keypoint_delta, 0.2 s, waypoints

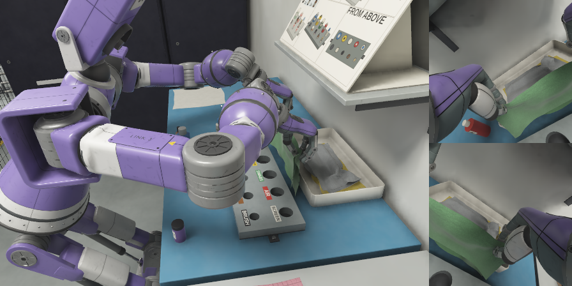R 193 471 683, 10 100 1, 99 -10 11, 0, tips 17 38 123, 22 51 125, 4 46 125, -13 47 122. L 175 453 862, 9 100 1, -99 10 -11, 0, tips 14 -38 124, 17 -51 125, 4 -49 124, -12 -47 122. Base. Camera 597, -4 52 85, 100 8 0

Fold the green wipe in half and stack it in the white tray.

R519521501514499503514497503t500516494i498488495m501495497r500500500 L525523503509500500518496501t504480492i502514494m500506497r500500500 B500500500
